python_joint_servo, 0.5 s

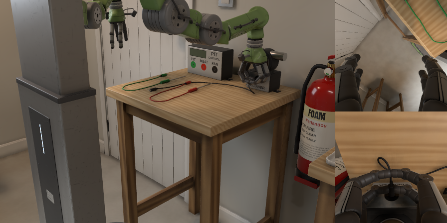R joints -3 23 35 38 141 116 54, 623 -171 33, 4 0 -100, 0 100 0, 0, tips 18 -6 129, 18 5 129, -18 11 128, -18 -10 128. L joints 34 -30 94 52 63 -149 73, 402 406 155, 6 0 -100, -71 -70 -4, 126, tips 18 74 147, 18 -74 147, -18 -74 147, -18 74 147. Torso joints 757. Base. Camera -567 -979 454, 63 69 -36, 74 -68 -1
right.servo_j([-0.050, 0.409, 0.615, 0.666, 2.460, 2.031, 0.939])
right.gripper.move(0.000)
right.move_thumb(0.018, -0.006, 0.129)
right.move_index(0.018, 0.005, 0.129)
right.move_middle(-0.018, 0.011, 0.128)
right.move_ring(-0.018, -0.010, 0.128)
left.servo_j([0.590, -0.518, 1.632, 0.907, 1.105, -2.609, 1.274])
left.gripper.move(0.126)
left.move_thumb(0.018, 0.074, 0.147)
left.move_index(0.018, -0.074, 0.147)
left.move_middle(-0.018, -0.074, 0.147)
left.move_ring(-0.018, 0.074, 0.147)
torso.move(0.757)
base.move(0.000, 0.000, 0.000)

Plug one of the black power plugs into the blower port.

right.servo_j([-0.052, 0.391, 0.632, 0.680, 2.452, 2.040, 0.934])
right.move_thumb(0.018, 0.016, 0.109)
right.move_index(0.018, -0.028, 0.096)
right.move_middle(-0.018, -0.022, 0.100)
right.move_ring(-0.018, 0.022, 0.100)
left.servo_j([0.590, -0.514, 1.630, 0.905, 1.104, -2.608, 1.274])
